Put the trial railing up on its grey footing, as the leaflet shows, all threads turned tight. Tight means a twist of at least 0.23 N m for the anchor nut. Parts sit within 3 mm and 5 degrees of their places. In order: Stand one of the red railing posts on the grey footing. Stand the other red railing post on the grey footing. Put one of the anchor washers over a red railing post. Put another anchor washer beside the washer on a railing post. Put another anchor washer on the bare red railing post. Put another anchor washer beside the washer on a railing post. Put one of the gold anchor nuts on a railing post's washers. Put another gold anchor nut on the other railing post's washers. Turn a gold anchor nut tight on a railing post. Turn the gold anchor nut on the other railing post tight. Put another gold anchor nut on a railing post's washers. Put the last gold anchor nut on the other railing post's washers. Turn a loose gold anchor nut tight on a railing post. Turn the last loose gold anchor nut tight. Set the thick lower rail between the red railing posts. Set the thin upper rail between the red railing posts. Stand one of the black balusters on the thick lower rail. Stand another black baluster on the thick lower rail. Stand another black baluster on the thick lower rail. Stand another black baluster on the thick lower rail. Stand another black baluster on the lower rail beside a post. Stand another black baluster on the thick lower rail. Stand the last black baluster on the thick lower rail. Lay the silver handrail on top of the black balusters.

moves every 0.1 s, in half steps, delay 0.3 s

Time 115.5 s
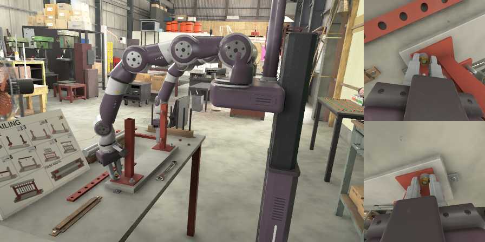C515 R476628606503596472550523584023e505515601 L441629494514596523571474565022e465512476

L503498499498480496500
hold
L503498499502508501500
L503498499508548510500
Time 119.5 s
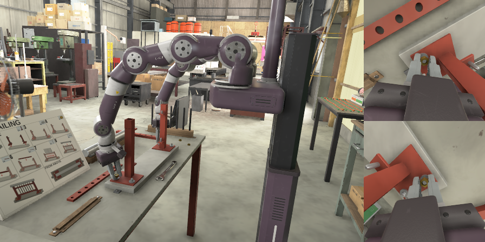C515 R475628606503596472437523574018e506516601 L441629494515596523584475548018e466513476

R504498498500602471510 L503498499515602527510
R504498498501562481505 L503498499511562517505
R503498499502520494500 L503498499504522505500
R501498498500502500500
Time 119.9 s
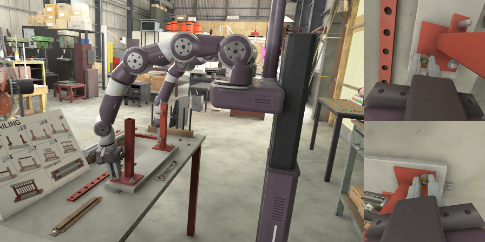C515 R475628606503596472523526594018e506515601 L441629494514596523593495463017e466513476

hold
hold
hold
R500498500498452513500 L501498498493452488500
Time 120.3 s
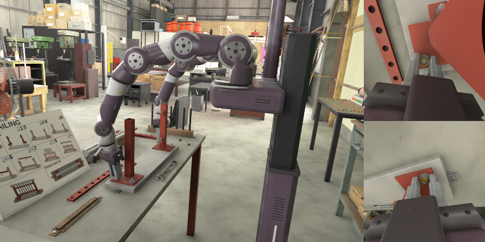C515 R476628606503596472550523584023e506516601 L441629494514596523579503438022e466513476

R501498498498406528500 L501498498484404477500
R504498498498392532500 L503500499482390473500
R503498499496390531500 L503500499485390473500
R500496500495388533500 L503498499485388473500
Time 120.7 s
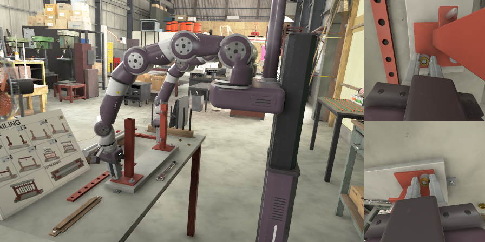C515 R476628606503596472524527593023e506516601 L440629494514596523592496461022e466513476

R501496498497388534500 L503498499482390473500
R503498499498390532500 L500498500482390473500
R503498499498390532500 L501498498483388474500
R501498498498388532500 L503498499485388473500
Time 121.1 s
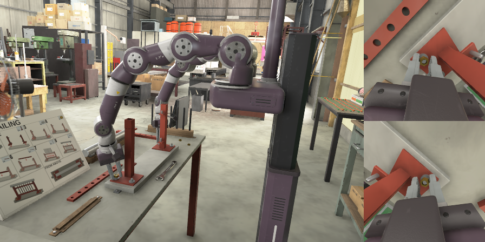C515 R476628606503596471440525576023e506516601 L441629494514596523586476545022e466513476

R501498498497398529492 L503498499485398476492
R501498498498438518500 L501498498491438484500
R503498499498480506500 L502498501498480496500
hold
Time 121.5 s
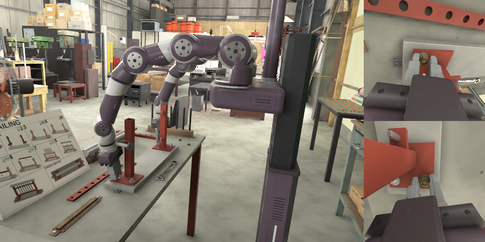C515 R476628606503596472400504503019e507516600 L441629494514596523517475595020e466513476

R503498499501508498497 L500498500502508501500
R503498499502548487500 L500498500507548512500
R503498499503590473500 L502498501513590523500
R503498499504608469500 L502498501518608527500
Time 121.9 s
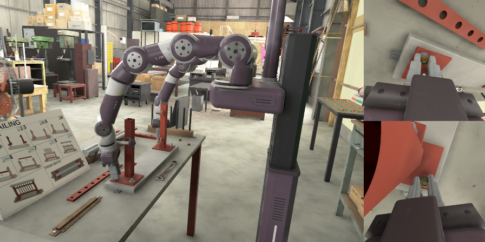C515 R476628605503596471401499486017e507517600 L441629494514596523499477597018e466512476

R503498499502610468500 L502498501518610527500
R503498499502612465500 L502498501517614528500
R506500499503610466500 L502498501517612528500
R506500499502612468500 L502498501518612527500
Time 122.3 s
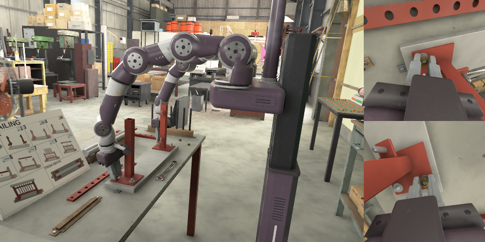C515 R475628606502596472415517550017e507516600 L441629494515596523562473573018e466513476

R506498499502612468500 L503498499518612527500
R504498498503610466500e499502497 L503498499517610528500e497500501
R504498498502604468510 L503498499515602527510
R504498498501564481505 L503498499511564517505
